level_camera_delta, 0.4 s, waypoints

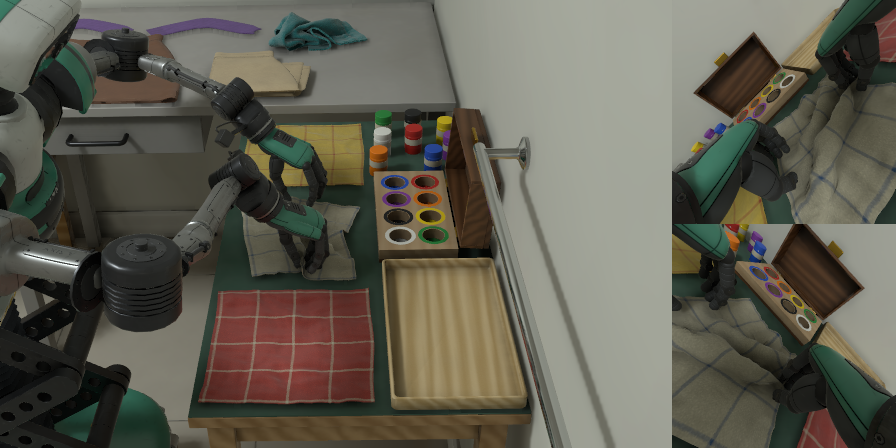R -70 881 1145, 1 100 0, 97 -1 25, 1, tips 15 36 125, 21 54 126, 4 50 127, -13 51 122, -28 51 110. L -87 872 1322, 8 100 -3, -96 9 26, 30, tips 16 -26 124, 21 -71 126, 4 -71 126, -13 -70 122, -28 -72 109. Base. Camera 898, -1 58 82, 100 2 0

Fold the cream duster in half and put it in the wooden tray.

R500501500500500500499t501519494i499489496m501493496r500496500l500498500 L501501500500500500501t499501501i500501500m500501500r500500500l500499500 B500500500
